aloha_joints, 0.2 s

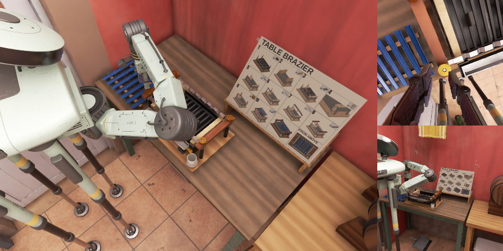R joints 55 113 -55 135 131 -95 97, 463 109 208, 0 0 -100, -13 -99 0, 29. Torso joints 619. Base. Camera 281 -621 1022, 25 48 -84, 89 -46 0
[0.958, 1.973, -0.957, 2.364, 2.283, -1.659, 1.696, 0.24, 0.619, 0.000, 0.000, 0.000]

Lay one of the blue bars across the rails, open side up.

[0.823, 1.934, -0.994, 2.325, 2.233, -1.703, 1.642, 0.24, 0.618, 0.000, 0.000, 0.000]
